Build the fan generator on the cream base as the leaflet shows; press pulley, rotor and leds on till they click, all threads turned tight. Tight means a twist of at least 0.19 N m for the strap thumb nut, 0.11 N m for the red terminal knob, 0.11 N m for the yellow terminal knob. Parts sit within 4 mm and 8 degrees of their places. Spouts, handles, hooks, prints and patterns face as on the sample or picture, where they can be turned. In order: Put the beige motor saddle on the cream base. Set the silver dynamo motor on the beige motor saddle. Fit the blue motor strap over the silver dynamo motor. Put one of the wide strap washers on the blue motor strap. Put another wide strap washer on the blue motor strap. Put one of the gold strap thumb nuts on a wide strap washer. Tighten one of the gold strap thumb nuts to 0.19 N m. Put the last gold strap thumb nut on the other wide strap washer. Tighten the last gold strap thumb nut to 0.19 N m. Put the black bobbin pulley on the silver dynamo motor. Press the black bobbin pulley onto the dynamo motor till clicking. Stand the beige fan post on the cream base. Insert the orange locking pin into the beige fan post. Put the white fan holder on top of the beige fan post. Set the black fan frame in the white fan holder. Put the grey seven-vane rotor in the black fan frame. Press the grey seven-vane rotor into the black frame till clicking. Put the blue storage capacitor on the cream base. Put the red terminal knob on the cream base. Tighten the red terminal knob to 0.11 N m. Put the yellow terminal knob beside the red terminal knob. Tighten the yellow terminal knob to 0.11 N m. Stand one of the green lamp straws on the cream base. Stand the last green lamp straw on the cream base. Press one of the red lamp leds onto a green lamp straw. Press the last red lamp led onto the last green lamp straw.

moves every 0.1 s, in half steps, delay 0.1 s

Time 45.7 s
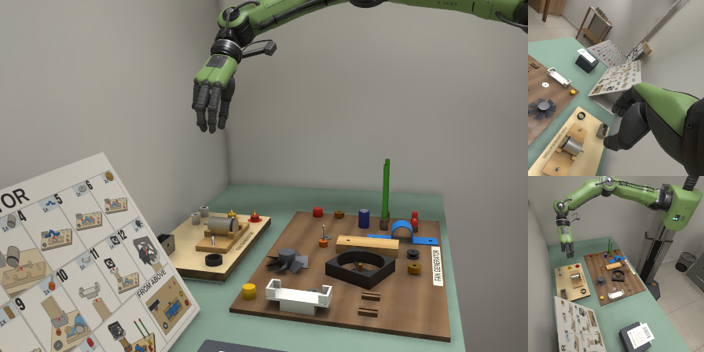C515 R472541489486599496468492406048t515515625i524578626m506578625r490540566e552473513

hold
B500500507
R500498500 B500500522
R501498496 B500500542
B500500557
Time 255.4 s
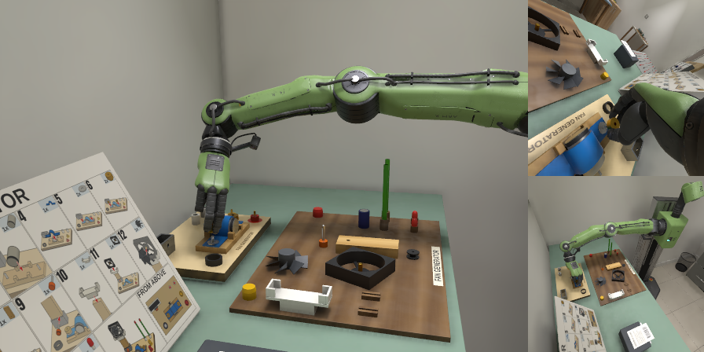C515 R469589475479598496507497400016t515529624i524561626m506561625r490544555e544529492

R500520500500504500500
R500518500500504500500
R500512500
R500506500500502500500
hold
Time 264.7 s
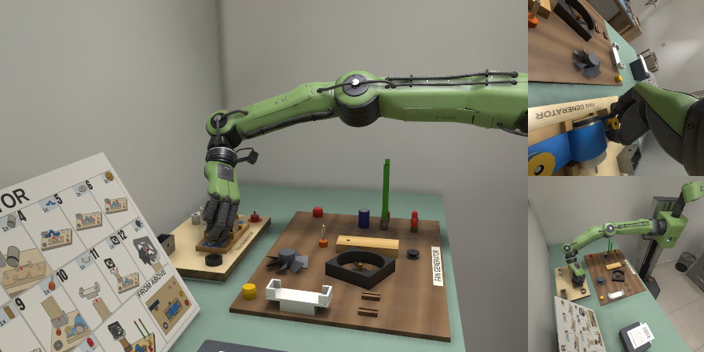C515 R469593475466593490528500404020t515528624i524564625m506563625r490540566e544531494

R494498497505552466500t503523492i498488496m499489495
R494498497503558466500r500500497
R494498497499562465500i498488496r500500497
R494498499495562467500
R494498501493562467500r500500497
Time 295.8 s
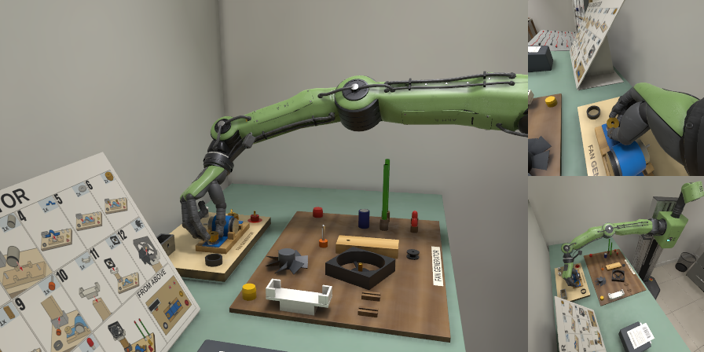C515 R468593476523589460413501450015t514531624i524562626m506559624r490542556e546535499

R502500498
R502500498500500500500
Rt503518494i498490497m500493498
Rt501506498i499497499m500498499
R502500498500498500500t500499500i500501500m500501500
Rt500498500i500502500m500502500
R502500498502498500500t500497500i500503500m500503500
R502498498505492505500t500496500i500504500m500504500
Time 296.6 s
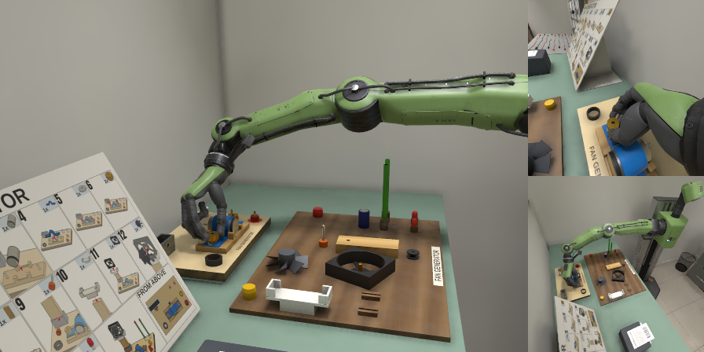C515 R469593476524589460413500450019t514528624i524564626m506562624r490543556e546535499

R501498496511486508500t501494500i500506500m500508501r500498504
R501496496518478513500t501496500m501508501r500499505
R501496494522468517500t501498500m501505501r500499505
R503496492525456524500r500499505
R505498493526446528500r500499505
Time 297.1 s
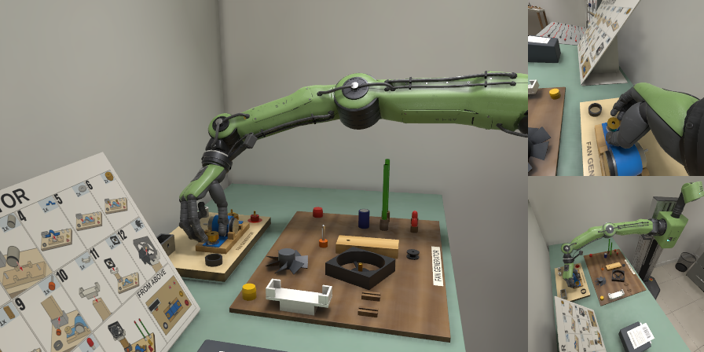C515 R469593476520595477425500434032t515523624i524570626m507570625r490542561e545532495

R505498493524438532500r500499504
R507498495520434533500
R506498497515434534500
R506500499511434534500
R508500499507434533500
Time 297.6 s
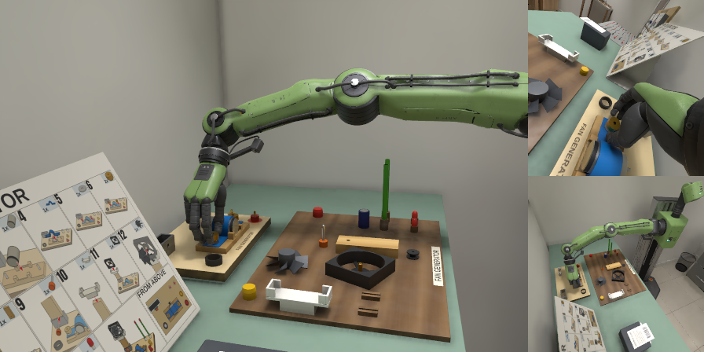C515 R469593475496600500472499404032t515523624i524570626m507571625r490540566e544530492

R508500499503436535500
R508500501499440534500
R508502503495444534500
R505502505494454531500
R503502505492464527500
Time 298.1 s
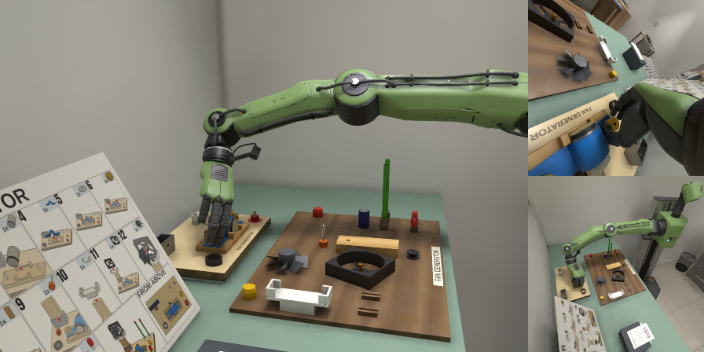C515 R470593475468594491525500403032t515523624i524570626m507571625r490540566e545531495

R504500503493474521500
R504500501496482516500t500504500i500494499m500496500
R502500500497490508500i500493499m500495500e501502504
Rt500504500i500494500m500495500
R500502500500500498500t500504500i500496500m500495500
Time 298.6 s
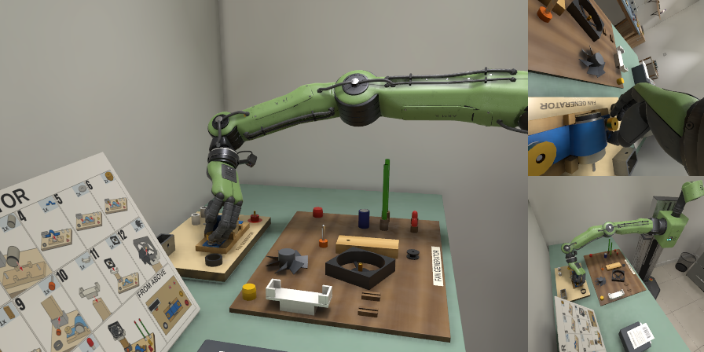C515 R470594475457588480542500409023t515527624i524564625m507566625r490540566e545533497

R498498500502504498500i500496500m500495500
R500498500503508494500t500504500i500499500m500495500
R500498498504514488500t500499500m500499500
R498498498506522483500t501509498i499495499m499496498r500500499
R496498497507530479500t502518495i498490497m499492496r500500497
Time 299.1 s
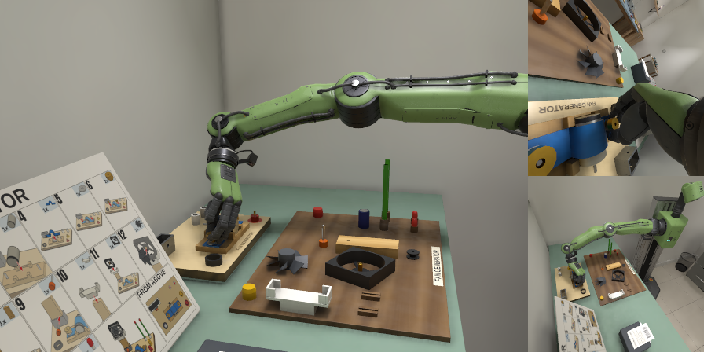C515 R470593475461591485535500407020t515528624i524563626m507563626r490540566e545532495

R494498497508542473500t503524492i498488496m499489495
R495498495507552467500r500500497
R494498497503558466500t502522492i498487495m499487495r500500497
R494498499499562465500t501519494i498489496m500489496
R494498499495562467500t501515495i498491497m500491497r500500497
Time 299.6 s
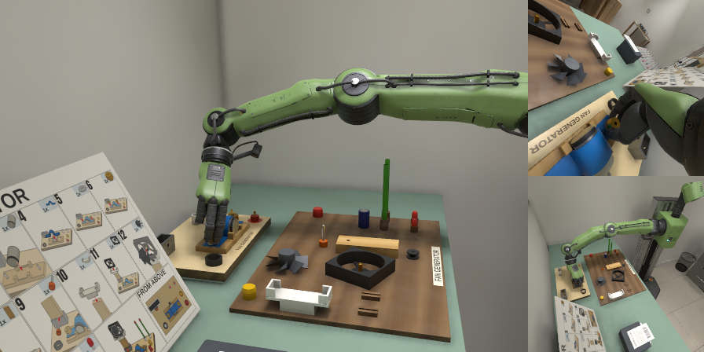C515 R469593475488599501488500401016t515531624i524561625m506562625r490540561e544530492

R494500501492564469500t501518494i498490497m500490496
R494500503488564468500t501520493r500501497
R495500505484562469500t501521493i498489496
R495502507478562469500t502523492i498488496m499489496r500501498
R495502507476560470500r500501498
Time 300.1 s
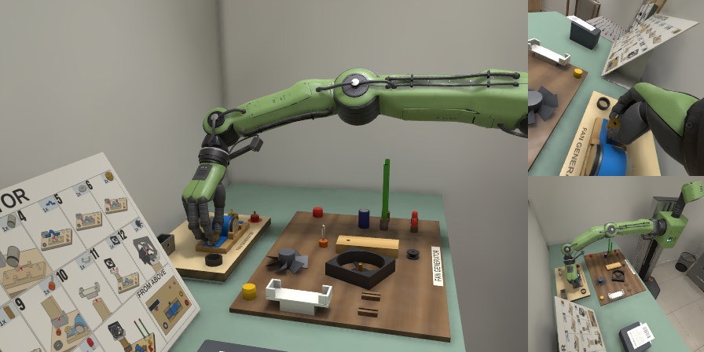C515 R469593475512599491442500418016t515530624i524561625m506562624r490541557e544531493

R497502508473552474500
R497502508475542478500m500489496r500501499
R499504508478532483500
R499502506482524487500
R499502504489514492500
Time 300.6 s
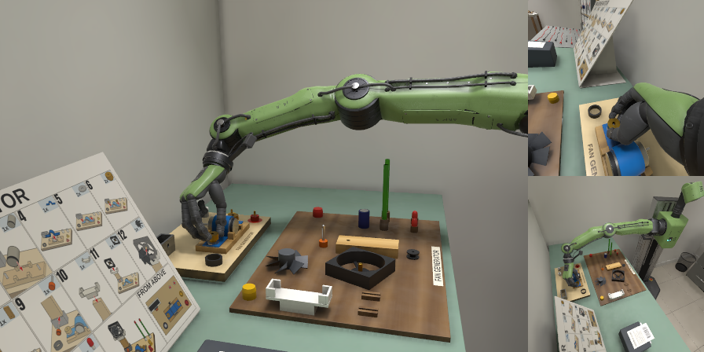C515 R469593476523590464415500447016t516530624i524561626m506561624r490543556e546534498

hold
hold
Rt501518494i498491497m500493498
R500500500502498500500t500506498i499497499m500497499
Rt500499500i500501500m500501500
R500500500502496502500t500498500i500502500m500502500
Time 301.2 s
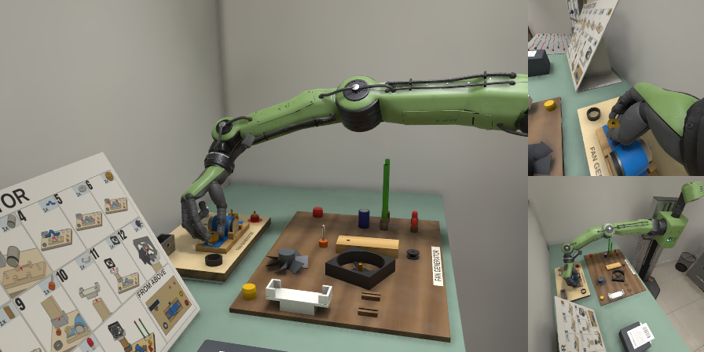C515 R468593476523589460413501450017t515528624i524561626m506561624r490543556e546535498

R502500498505492505500t500498500i500504500m500503500
R503500496511484508500t500497500i500504500m500504500
R501498494518476513500t499495500i500509500m500507501r500498504
R501498494522468517500t499497500i499506500r500497506
R503496492525456524500r500498508
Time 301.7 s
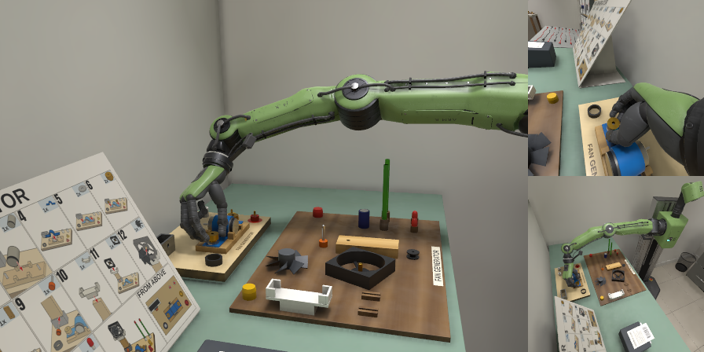C515 R468594476520595475422500437031t515523624i524570626m506569625r490541559e545532496

R505496493526444528500
R507498493524436532500r500500504
R507500495520434533500
R506500497515434534500
R506498499511434534500r500500501
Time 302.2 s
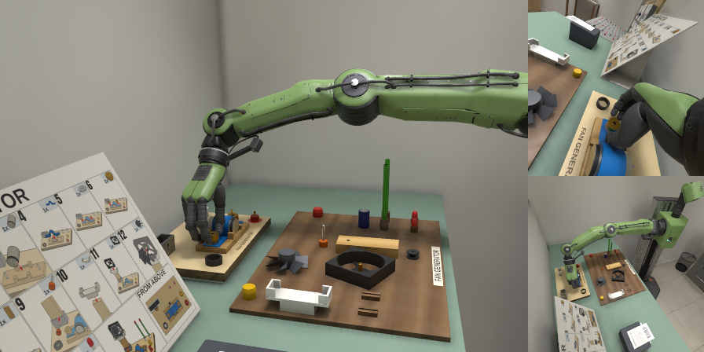C515 R469593475499600500467499406032t515523624i523570626m506570625r490540565e544530492

R508500499507434533500
R508500501503436535500
R508502503499440536500
R508500503495446534500
R508502503494456529500
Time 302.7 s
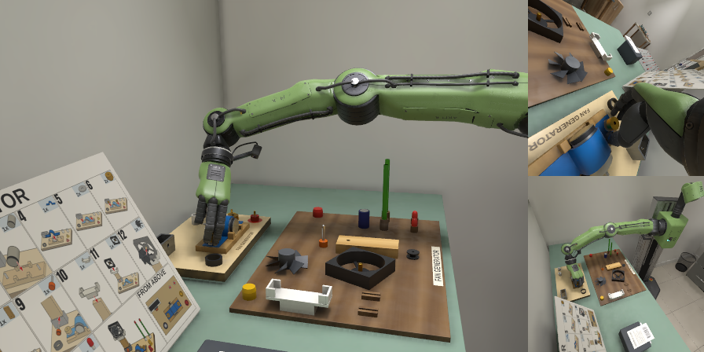C515 R469593475472596495517500401032t515523624i523570626m506570625r490540566e544531494

R506502503492464527500
R504502503493474521500
R502500502494482515500t500505500i500495500m500496500
R502500500497490508500i500494500m500495500
Rt500505500i500494500m500495500
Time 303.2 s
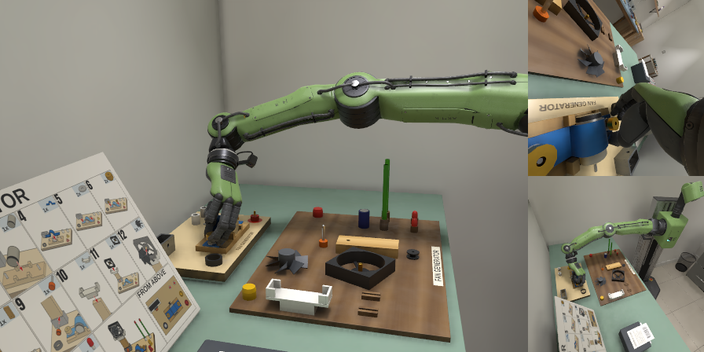C515 R469594475457588480541500409028t515525624i523568626m506568625r490540566e545533497

R500500500t500505500i500494500m500495500
R500498500502502498500t500504500i500494500m500495500
R498498500503508494500t500499500i500499499m500495500
R498498500504514488500t500505499i499495499m500498499
R498498498506522483500t501514496i499491497m500495497r500501498
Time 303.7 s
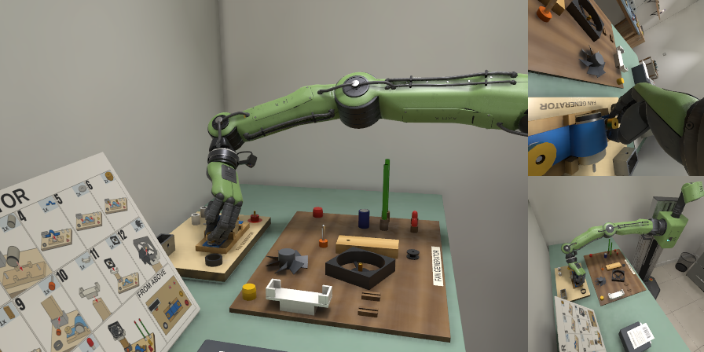C515 R469593475458589482539500408020t515528625i524564626m506562626r490540566e545532496

R496498497507530479500t502523492i498486496m500491495r500500497
R494498497508542473500t502517495i498489497m500493497
R494496497507550467500i498489496r500500497
R494496497503558464500t503515495r500500497
R494498497499562465500t504517495i498488496
